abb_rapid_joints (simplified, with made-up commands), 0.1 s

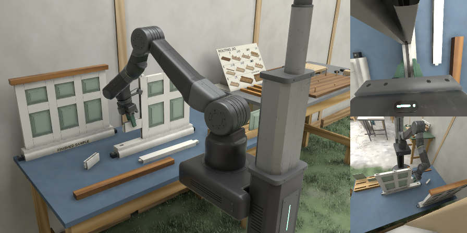R joints -9 68 59 -18 56 109, 712 -21 150, 0 -26 -97, -100 0 0, 20. Torso joints 519. Base. Camera -674 817 821, 73 -58 -37, -63 -78 0
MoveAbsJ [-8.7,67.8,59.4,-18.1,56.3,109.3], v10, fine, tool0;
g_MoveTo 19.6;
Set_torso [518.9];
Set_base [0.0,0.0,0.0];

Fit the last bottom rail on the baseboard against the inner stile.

MoveAbsJ [-8.7,71.2,59.0,-18.8,53.2,110.4], v300, fine, tool0;
g_MoveTo 0.0;
Set_base [0.1,-0.1,0.0];
